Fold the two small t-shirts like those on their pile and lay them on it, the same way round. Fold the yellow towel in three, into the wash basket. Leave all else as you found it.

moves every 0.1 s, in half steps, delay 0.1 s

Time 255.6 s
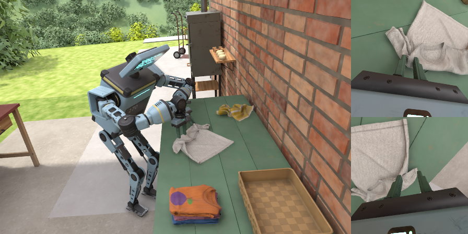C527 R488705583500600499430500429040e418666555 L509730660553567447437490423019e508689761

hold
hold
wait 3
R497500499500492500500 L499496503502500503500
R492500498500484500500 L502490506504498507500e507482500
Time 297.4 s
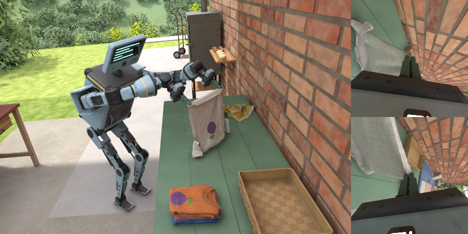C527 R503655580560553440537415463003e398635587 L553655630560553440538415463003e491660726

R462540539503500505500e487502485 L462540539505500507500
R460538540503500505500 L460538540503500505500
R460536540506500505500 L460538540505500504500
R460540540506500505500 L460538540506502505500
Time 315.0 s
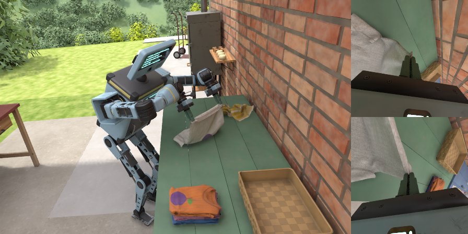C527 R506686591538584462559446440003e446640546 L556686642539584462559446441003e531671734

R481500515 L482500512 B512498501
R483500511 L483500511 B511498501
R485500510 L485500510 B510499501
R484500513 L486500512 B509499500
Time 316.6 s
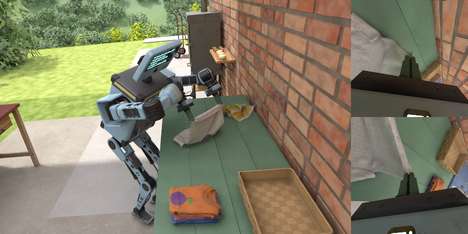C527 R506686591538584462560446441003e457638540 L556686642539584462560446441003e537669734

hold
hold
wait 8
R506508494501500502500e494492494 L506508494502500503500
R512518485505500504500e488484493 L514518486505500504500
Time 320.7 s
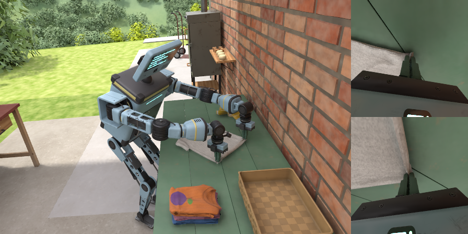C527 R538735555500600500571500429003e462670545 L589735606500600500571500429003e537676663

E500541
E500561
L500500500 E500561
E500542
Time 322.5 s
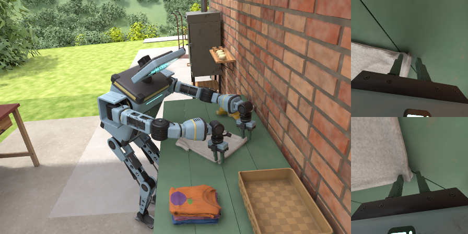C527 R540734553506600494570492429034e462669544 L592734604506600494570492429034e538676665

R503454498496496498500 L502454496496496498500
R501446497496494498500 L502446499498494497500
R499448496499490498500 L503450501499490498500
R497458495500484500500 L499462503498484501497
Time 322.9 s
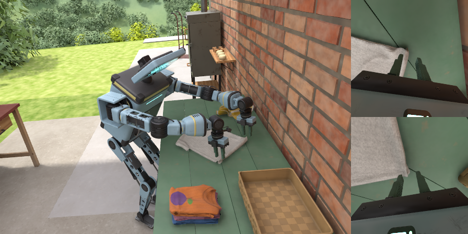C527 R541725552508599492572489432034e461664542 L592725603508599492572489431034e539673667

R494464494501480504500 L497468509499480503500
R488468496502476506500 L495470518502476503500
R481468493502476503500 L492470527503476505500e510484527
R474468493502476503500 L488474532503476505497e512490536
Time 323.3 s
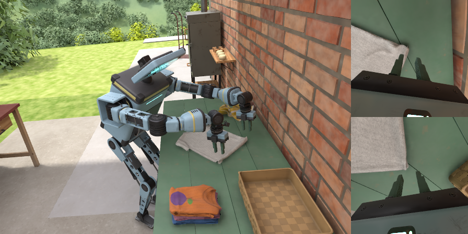C527 R540717551507600493582490443034e460660540 L592717605508599494581490442031e541671669

R470470494503476505500 L485476543502476503500
R467474493502476506500 L484478549501476504500
R460476493501476504500 L482480555502476506500
R454478492502476503500 L478482560503476505495
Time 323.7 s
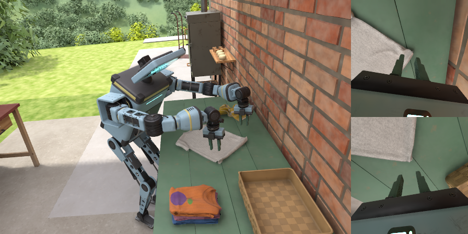C527 R533710549505600496591494459034e455656534 L589712614506600496590493458028e543670679

R448482491503476505500 L475484567503476505500
R446484490503476505500 L475486574502474503500e506502578
R441488491503476505500 L472490581501474504500e505486590
R438490490502476506500 L470494585502476506497e500486591
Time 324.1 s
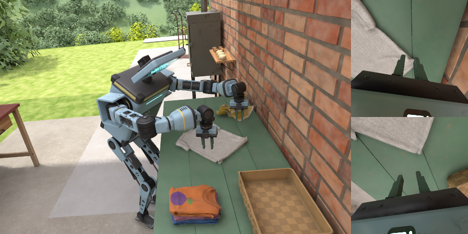C527 R522706547503600498597496476034e447655527 L584708628503600499597497476023e545672694

R447496492501480504500 L474496573503482505500e496488574
R460498493502486503500 L481498551502488503500e494484557
R478500495 L490498525
L497502509501498502500
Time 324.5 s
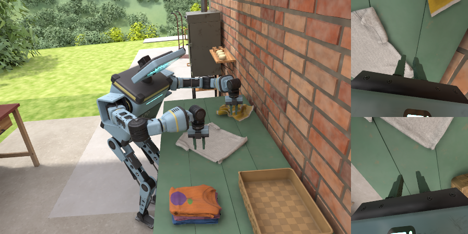C527 R511705546501600500600499491034e438654520 L578707643501600500599499489020e544669711

hold
hold
L488500501498496501500
L473500503498492501497
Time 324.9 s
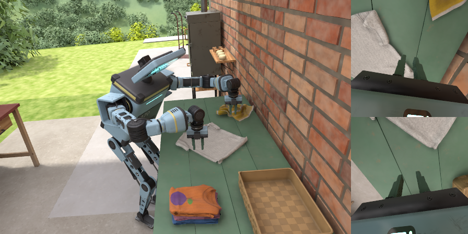C527 R510705545500600500600500491034e437654520 L578707645500600501600500490020e544668712

L460504505500488500500
L449506507500484500500
L445508508500482500500
L447510506500482500496
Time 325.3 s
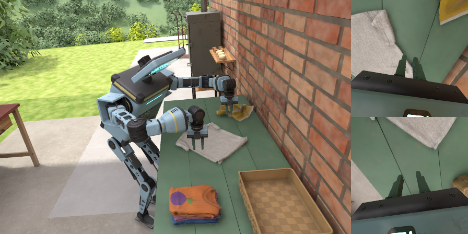C527 R510705545500600500600500491034e437654520 L570708645500600500600500499017e543670716

L449512507500484500500
L451514506500484500500
L453518505501482502500
L454520507501482502496
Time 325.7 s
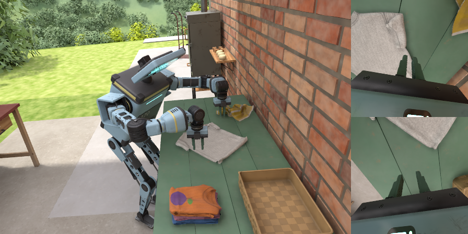C527 R510705545500600500600500491034e437654520 L558710647501600500599499512013e542672721

L456520505498484501500
L457520504498484501500e494504516
L460522505500482500500
L460524505500482500500
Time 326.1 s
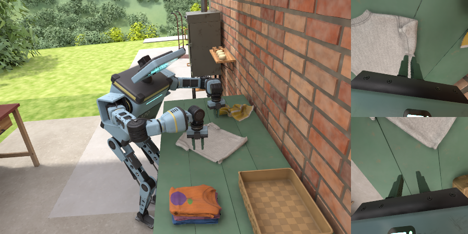C527 R510705545500600500600500491034e437654520 L549715648500600500597500525008e540674724

L462526504500484500500
L463526505500484500503
L464526504500486500503
L464528504501488502496
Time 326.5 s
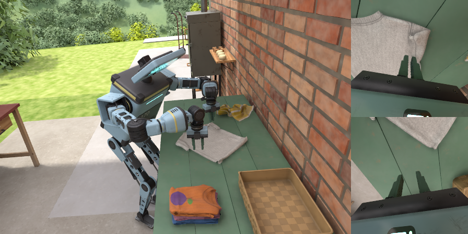C527 R510705545500600500600500491034e437654520 L540720649500600500593500537011e539676726

L465532502
L465538502
L473542503
L483542504
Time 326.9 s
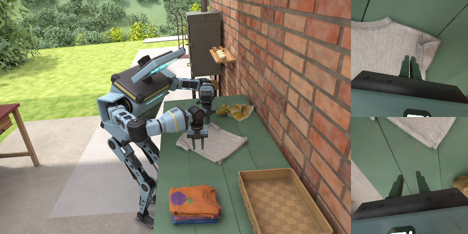C527 R510705545500600500600500491034e437654520 L532727650500600500591500542004e538680726

L499538510
L514528514
L528516520
L537504523
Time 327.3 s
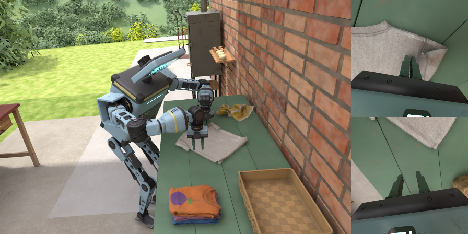C527 R510705545500600500600500491034e437654520 L532735652499600500591500542004e536682729

L544500526
L548500528
L548500528
L547500527499500498497
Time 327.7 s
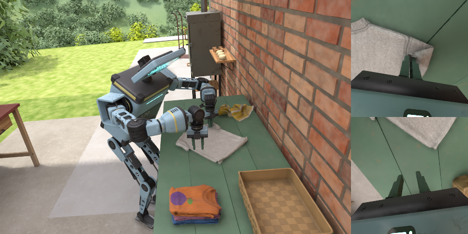C527 R510705545500600500600500491034e437654520 L541736657499600500591500542004e534680734

L548500528e494480521
L550500532500500500505
L551498531500500500507
L551500531
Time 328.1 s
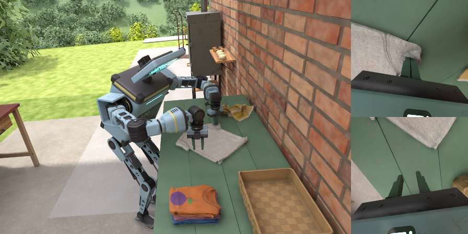C527 R510705545500600500600500491034e437654520 L551736664500600500591500542006e533676739

L548500528
L540498524500500500504
L529498515
L519496507500500500507
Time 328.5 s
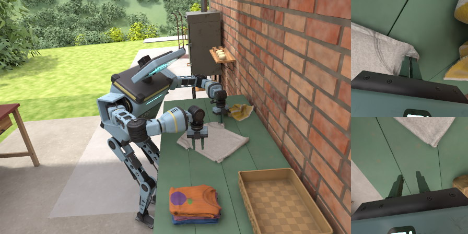C527 R510705545500600500600500491034e437654520 L561735670500600500591501542006e532675741

L511486502
L508474502500500500507
L506460501
L503450501500498500506
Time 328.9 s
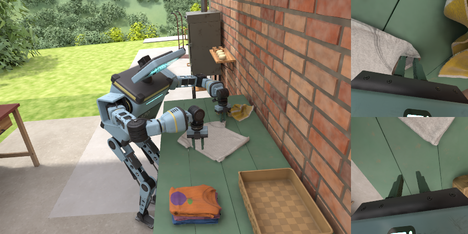C527 R510705545500600500600500491034e437654520 L564733671499600500591501542020e532674741

L502440499
L502436499500500500504
L502446499
L500460500
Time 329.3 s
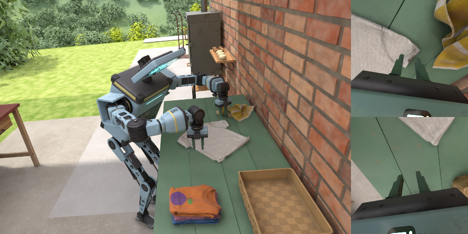C527 R510705545500600500600500491034e437654520 L565720671499600499590501543030e533671741

L500478500
hold
hold
hold
hold
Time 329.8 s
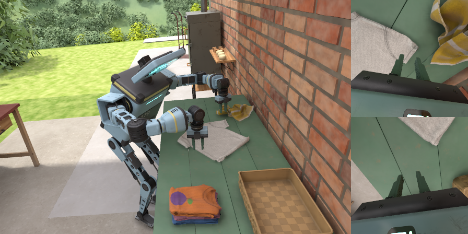C527 R510705545500600500600500491034e437654520 L565715671499600499591501542030e533669740

B500499501
B500497505
B500493510
B499489516
B499486521
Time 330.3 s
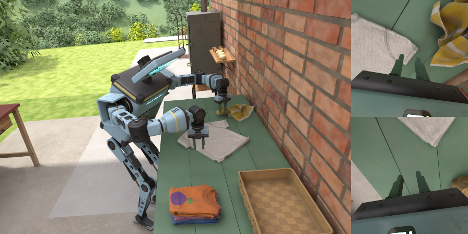C527 R512705546500600500600500493034e439654519 L564715672499600499590501544030e531670741

B499483526
B499479531
B499476535
B499473539
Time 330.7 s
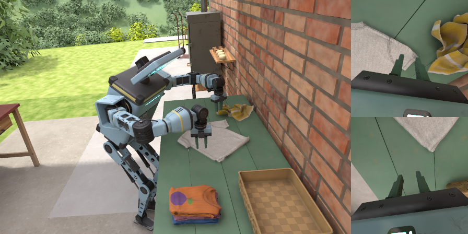C527 R515705548500600500600500501034e445654516 L557715678499600499586501552030e520669744

B499471543
B499469547
B499466550
B499464553
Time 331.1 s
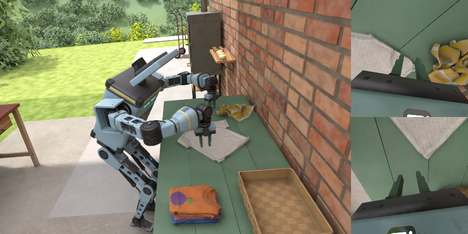C527 R521705551500600500599500513034e455654510 L547715685500600499579501561030e500669746

B499463554
B499462556
B499462558
B499461559
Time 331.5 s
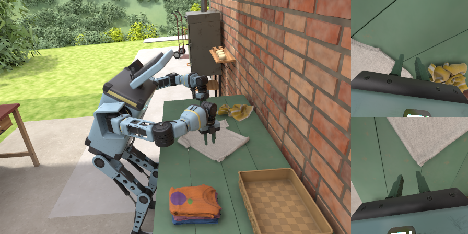C527 R528705557500600500595500531034e469654506 L529715694500600499567501575030e475669746

B499461558
B500461558
B500462556
B499463555
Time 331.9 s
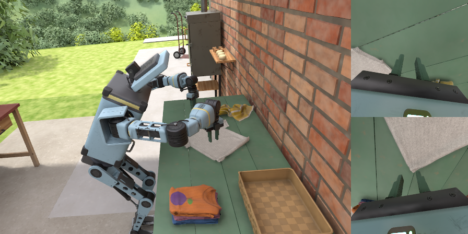C527 R534705565500600500588500547034e485654504 L511715699500600499552501585030e449669741

B499464554
B499466551
B499467548
B499470545
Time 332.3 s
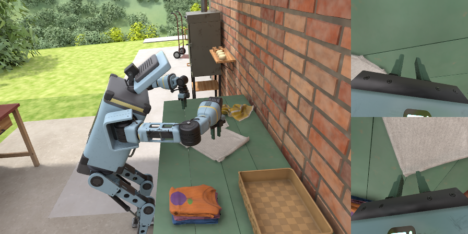C527 R538705572500600500580500561034e500654504 L494715701500600499538501592030e426669732

B499472542
B499475538
B499478533
B499481528
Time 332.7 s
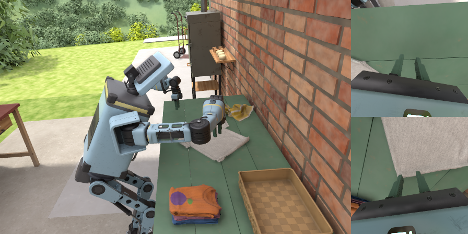C527 R541705578500600500572500570034e512654506 L481715701500600499527501596030e409669723

B499484523
B499488518
B499491513
B500495508
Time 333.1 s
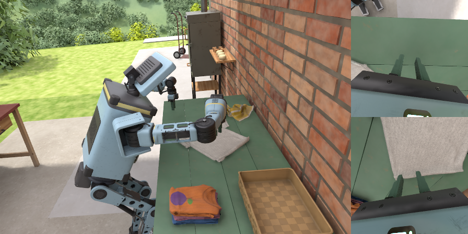C527 R542705581500600500567500574034e518654508 L474715700500600499520501598030e400669717

hold
hold
hold
hold
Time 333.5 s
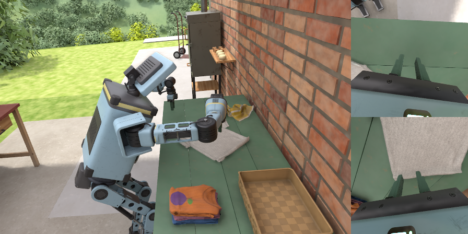C527 R542705582500600500566500575034e520654508 L474715701500600499519501598030e398669716

hold
hold
hold
R503500492 L511500481500504500500
R504500482500502500500 L526500458500508500500
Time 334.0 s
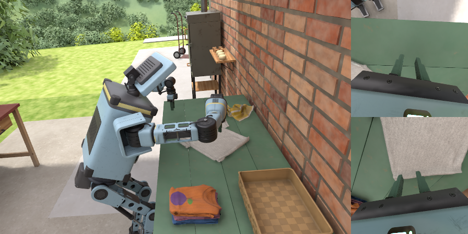C527 R542705582500600500566500575034e519654508 L474715700500600499519501598030e398669716

R508502473500504500500 L541500436500514500500
R510504467500506500500 L546500421500518500503
R510504467500506500500 L546500415500520500500
R507504469500506500500 L542500415500518500500
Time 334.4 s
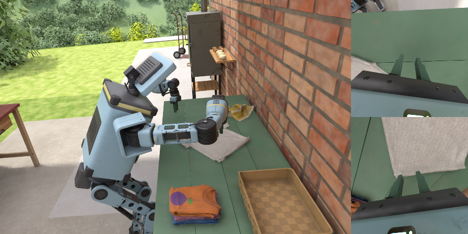C527 R543705577500600500568500573034e519655504 L481715688500600499529501596033e409673714

R507506470500504500500 L536500420500518500500e567508476
R506508472500504500500 L532500420500520500500e563504474
R505510476500506500500 L528500423500520500500e558500475
R505512476500506500500 L524500424500520500500e556490476
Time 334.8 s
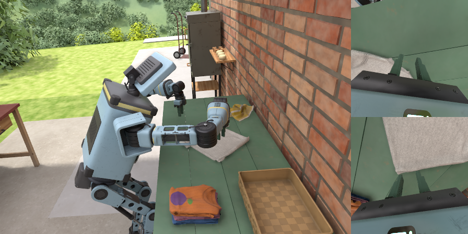C527 R545706571500600500571500571034e518655498 L489715670500600499542501591033e424675708

R503512480500504500500 L521498427501518498500e552488474
R501512481500504500500 L518500428501518498503e549498471
R502514484500506500500 L514500428500520500500e548504469
R501518485498506499500 L510500431500520500500e545494470
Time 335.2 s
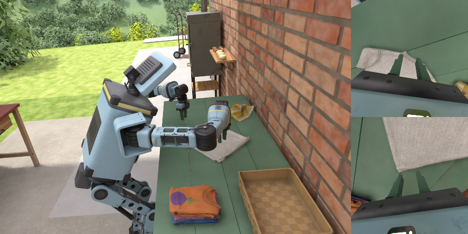C527 R546709566500600500573500568034e517657494 L494715654500600500555500584036e435674703

R500518489498504499500 L508500433500520500500e543490471
R500516494500504500500 L505500434500518500500
R500518496500504500500 L504500437500518500500
R499520497500504500500 L501504439500518500500e535492470
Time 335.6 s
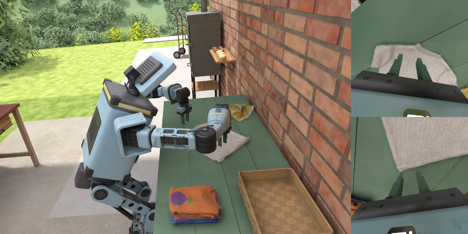C527 R546713564500600500576500565034e517659492 L496715639500600500566500575036e445673696

R494532498 L494518440500514500500e529486474
R490540498 L487534442500510500500e524500475
R483550500 L480552446498508499500
R478558501 L474562450497508501500
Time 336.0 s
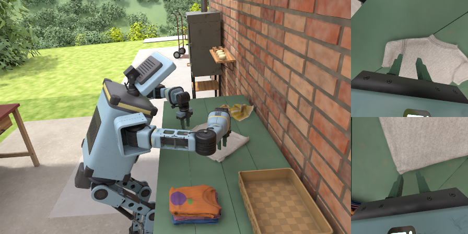C527 R545719563500600500577500564034e516661492 L495718626500600501574499567036e452672690

R482550504 L477552459500506500500
R487536501 L481538470500504500500
R491518501 L488520485
hold
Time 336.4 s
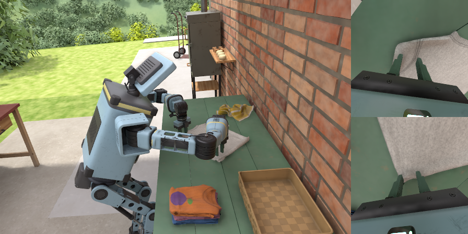C527 R541729564500600500577500564034e516666491 L490729617500600500577500564036e454679685

L500500500
hold
L500502500
R501506498 L498506499
R501512496 L497512497
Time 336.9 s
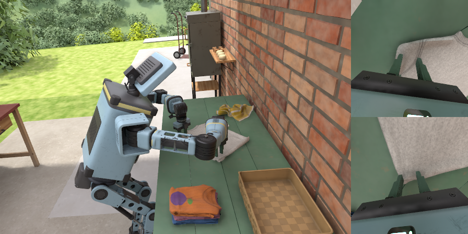C527 R540730564500600500577500564034e516667491 L489730616500600500577500564036e454680685

R502516494 L495516496
R502516494 L495516496
R500516494500502500500 L495514496500502500500
R500516496 L497514497
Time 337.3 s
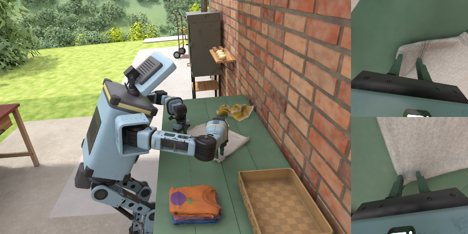C527 R541733562500600500577500564034e516668491 L488733615500600500577500564036e453681685

R501510498 L499508497
hold
hold
R500500500 L500500500
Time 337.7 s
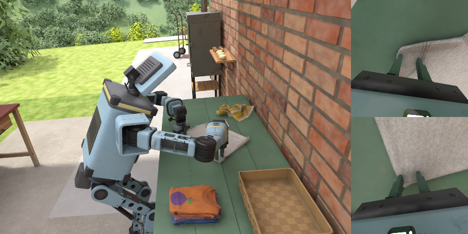C527 R541735562500600500578500563034e515669490 L488735615500600500578500563036e453682684

hold
R500504500 L500504500
R500506500 L500506500
R500508500 L500508500
R500508500 L500508500
R500510500 L500508500
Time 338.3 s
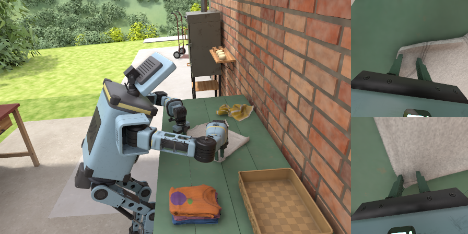C527 R541736562500600500578500563034e515669490 L488736615500600500578500563036e453683684

L500508500
L500508500
L500508500
hold
R500508500501500503496 L500508500502500501495
